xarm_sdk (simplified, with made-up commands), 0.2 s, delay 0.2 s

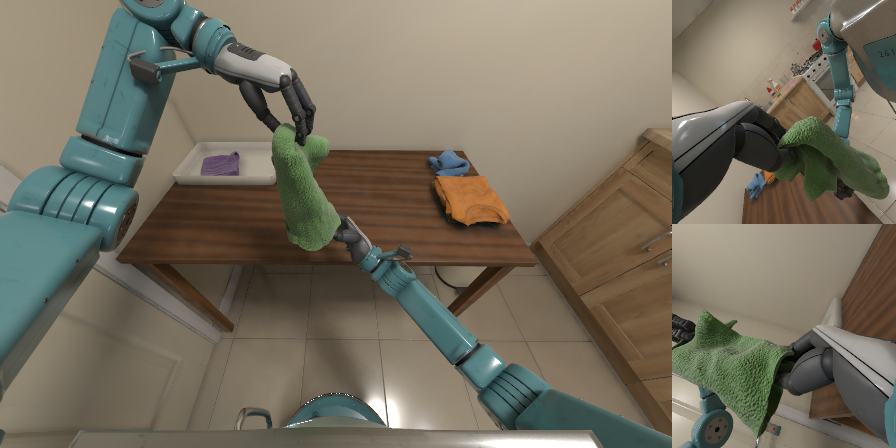R 471 41 990, -17 84 52, 97 23 -6, 0, tips 16 42 123, 22 56 125, 5 55 123. L 497 68 1172, -7 -33 -94, 21 92 -34, 1, tips 18 -41 123, 22 -59 126, 4 -55 124. Base. Head 0 49. Camera 149 0 1353, 66 0 -75, 0 -100 0
right.set_servo_cartesian([470.8, 41.4, 990.0, -6.5, -58.4, -71.1])
right.set_gripper_position(0)
right.move_thumb(15.9, 41.9, 122.9)
right.move_index(21.5, 55.5, 124.9)
right.move_middle(4.7, 54.8, 123.5)
left.set_servo_cartesian([496.9, 67.6, 1171.9, -160.3, 0.1, 167.0])
left.set_gripper_position(12)
left.move_thumb(18.2, -40.9, 122.9)
left.move_index(22.0, -59.3, 125.7)
left.move_middle(4.1, -55.1, 123.8)
base.move(0.0, 0.0, 0.0)
head.move(0.0, 48.7)

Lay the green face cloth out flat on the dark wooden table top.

right.set_servo_cartesian([474.7, -2.2, 984.9, -11.3, -69.7, -54.5])
right.move_thumb(17.0, 55.6, 117.6)
right.move_index(20.4, 43.8, 120.2)
right.move_middle(4.9, 52.5, 122.6)
left.set_servo_cartesian([496.7, 70.1, 1151.2, -160.1, 0.2, 174.4])
left.set_gripper_position(0)
left.move_thumb(17.4, -55.6, 116.9)
left.move_index(20.3, -44.9, 120.6)
left.move_middle(4.0, -51.1, 121.9)
base.move(0.1, 0.0, 0.0)
head.move(0.1, 48.7)
